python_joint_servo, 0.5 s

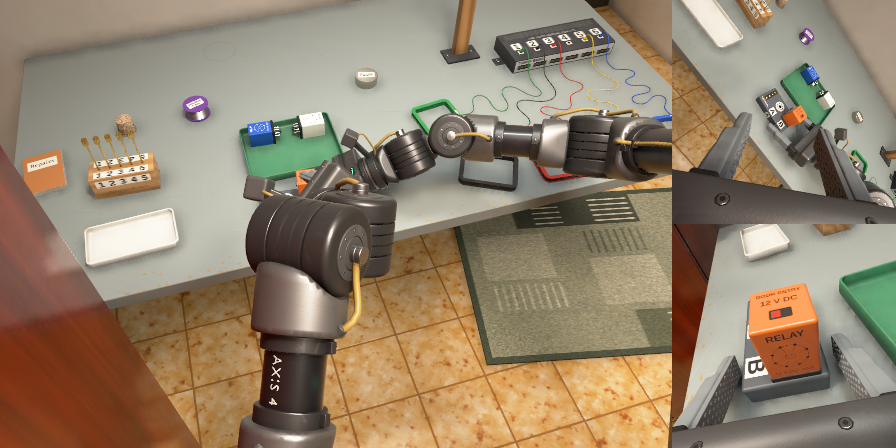R joints 29 40 -31 74 -29 -1 -138, 686 -327 17, 76 49 -43, 54 -84 0, 83. L joints 72 -2 -56 93 -75 -53 -34, 598 -137 269, 62 -51 -60, -28 -85 44, 57. Torso joints 737. Camera 348 276 828, 26 -56 -79, -92 -39 -2
right.servo_j([0.503, 0.700, -0.538, 1.297, -0.514, -0.018, -2.411])
right.gripper.move(0.083)
left.servo_j([1.251, -0.035, -0.973, 1.616, -1.310, -0.929, -0.585])
left.gripper.move(0.057)
torso.move(0.737)

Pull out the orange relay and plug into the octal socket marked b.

right.servo_j([0.473, 0.739, -0.523, 1.371, -0.522, -0.047, -2.378])
right.gripper.move(0.088)
left.servo_j([1.251, -0.035, -0.973, 1.617, -1.312, -0.930, -0.583])
